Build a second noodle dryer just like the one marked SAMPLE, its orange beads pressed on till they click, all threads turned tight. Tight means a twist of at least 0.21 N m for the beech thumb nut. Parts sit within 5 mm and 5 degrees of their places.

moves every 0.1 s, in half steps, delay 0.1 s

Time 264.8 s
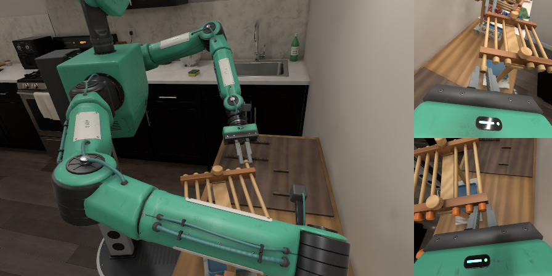C530 R528620341493570571599500510017e444566331 L524617408508553416401499490017e502541532

L498498493
L497498497
hold
hold
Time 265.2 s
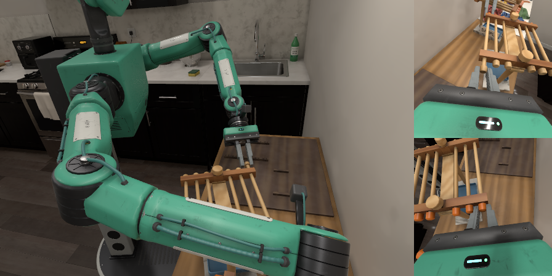C530 R528620341492571571599500510017e444566331 L524617406508553416401499490017e502541531

hold
hold
L498498496
L499498489501500499500
L499500483
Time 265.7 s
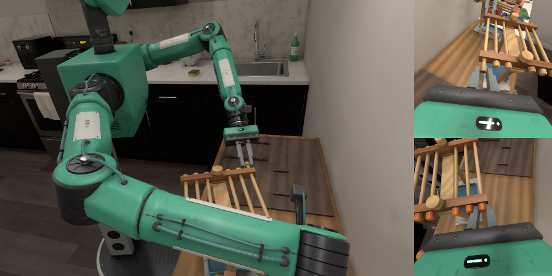C530 R528619341493571571599500510017e444566331 L524617406508553416401499490017e502541531

L499498483
L499498486
L501496493
L500498497
